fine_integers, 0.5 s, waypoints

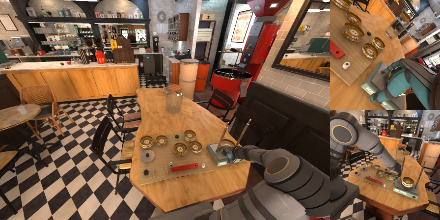R 372 -314 142, 3 -3 -100, 100 -4 3, 44, tips 13 1 105, 13 78 105, 5 37 62. Base. Camera 25 140 788, 81 -17 -56, -20 -98 0
37235,-31432,14164,22401,21488,2,4384,1292,89,10457,1273,7797,10511,516,3670,6243,0,0,0

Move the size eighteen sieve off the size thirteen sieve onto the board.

48512,-13066,11904,19261,24541,-28,4378,1287,100,10458,1273,7812,10486,517,3667,6172,8,-2,-2
